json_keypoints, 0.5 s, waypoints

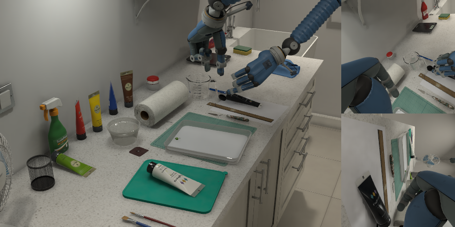R 789 -177 74, 82 5 -57, -6 100 1, 36, tips 26 32 198, 27 118 200, 11 70 119, -18 65 106. L 767 122 282, -18 0 -98, -85 51 15, 38, tips 26 -31 198, 27 -119 200, 11 -70 120, -19 -65 107. Camera 106 1664 938, 43 -78 -45, -88 -47 -2
{"right": {"points": [690.4, -183.3, 142.1, 790.5, -204.8, 73.5, 787.3, -148.8, 74.2], "thumb": [26.1, 32.1, 198.0], "index": [26.7, 118.4, 200.1], "middle": [11.0, 69.7, 119.5], "ring": [-18.4, 64.7, 106.2]}, "left": {"points": [787.7, 122.0, 400.1, 742.2, 136.9, 286.4, 791.0, 107.7, 277.6], "thumb": [26.3, -31.1, 197.9], "index": [26.7, -119.3, 199.9], "middle": [10.9, -70.0, 119.6], "ring": [-18.5, -64.7, 106.5]}}

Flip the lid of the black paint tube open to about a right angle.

{"right": {"points": [652.0, -184.8, 213.1, 751.6, -207.0, 143.9, 748.4, -150.7, 144.3], "thumb": [25.9, 31.9, 198.0], "index": [25.9, 117.6, 199.9], "middle": [11.0, 70.3, 119.3], "ring": [-18.4, 64.5, 106.0]}, "left": {"points": [787.1, 122.3, 400.5, 742.0, 137.2, 286.6, 790.4, 108.2, 278.0], "thumb": [26.3, -31.4, 198.0], "index": [26.9, -119.1, 199.9], "middle": [10.1, -70.3, 119.7], "ring": [-18.5, -64.7, 106.0]}}
